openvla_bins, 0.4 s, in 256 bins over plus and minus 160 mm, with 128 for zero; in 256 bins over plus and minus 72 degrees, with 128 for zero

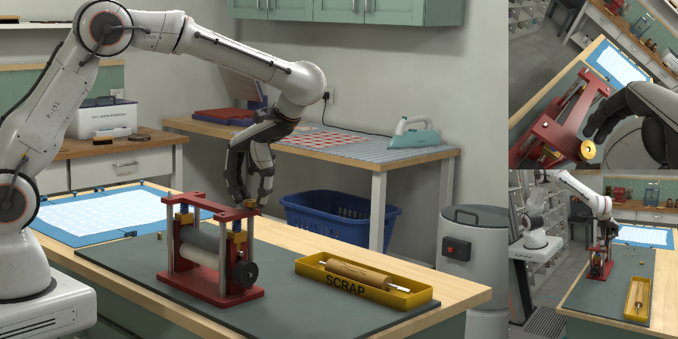R -6 59 1713, 1 97 23, -69 -16 70, 37, tips 21 37 176, 34 95 177, 9 96 177, -14 57 94, -30 55 85. Base. Camera 660, 1 -98 -21

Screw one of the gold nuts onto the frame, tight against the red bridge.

128 128 127 128 110 124 69 128 128 128 128 128 128 128 128 128 128 128 128 128 128 128 128 128 128
